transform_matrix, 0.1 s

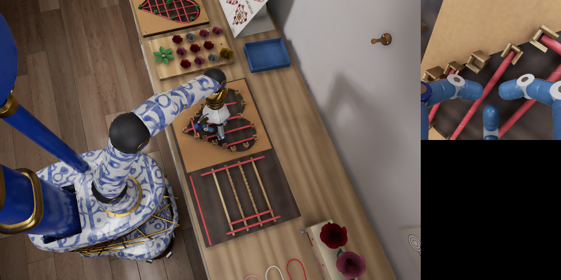R 462 102 43, 2 -31 -95, -2 95 -31, 21, tips 0 -18 132, 16 9 133, -16 10 133. Base. Camera 258 -270 1092, 15 31 -94, 95 -29 6
matrix: -1.000 -0.017 0.017 0.462 -0.022 0.952 -0.305 0.102 -0.011 -0.306 -0.952 0.043; gripper: 0.021; thumb: 0.000 -0.018 0.132; index: 0.016 0.009 0.133; middle: -0.016 0.010 0.133
base: 0.000 0.000 0.000

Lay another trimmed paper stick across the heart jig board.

matrix: -0.989 0.013 0.145 0.473 -0.020 0.975 -0.223 0.120 -0.144 -0.224 -0.964 0.066; middle: -0.017 0.010 0.133
